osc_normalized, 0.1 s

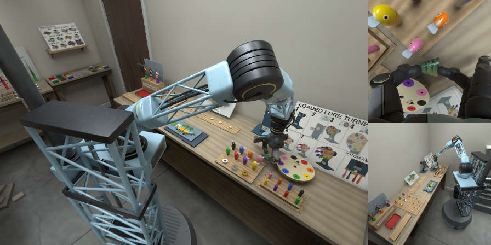R 387 -617 38, 0 0 -100, 95 32 0, 35, tips 0 -30 158, 30 117 164, 0 28 160, -30 111 167. Base. Camera -378 -411 773, 76 27 -59, 30 -95 -4

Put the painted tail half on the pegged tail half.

[0.007, 0.037, 0.079, 0.001, 0.001, -0.021, 0.74, 0.000, 0.000, 0.000, 0.000, 0.000, 0.000, 0.000, 0.000, 0.000, 0.000, 0.000, 0.000, 0.000, 0.000, 0.000]
